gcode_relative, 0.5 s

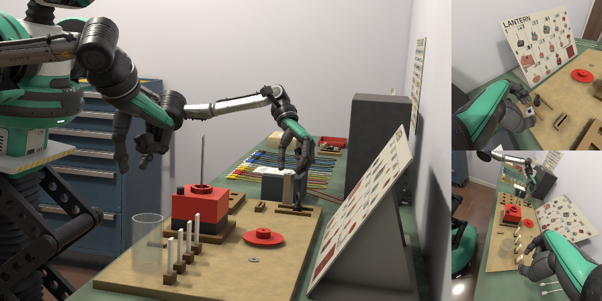R 446 -367 234, -15 8 -98, 48 88 0, 12, tips 15 28 125, 15 66 125, 6 43 74, -10 40 66, -21 39 60. L 626 242 120, -16 -44 -88, -93 36 -1, 32, tips 15 -23 125, 24 -70 125, 6 -71 126, -10 -40 66, -21 -39 59. Base. Camera 800 -1215 438, -23 95 -19, 97 24 4

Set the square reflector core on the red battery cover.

T1 G91 G1 X0.0 Y0.0 Z0.0 A0.0 B0.0 C0.0 S12.3
T2 G91 G1 X-0.3 Y0.8 Z-37.0 A0.0 B0.0 C0.0 S32.6
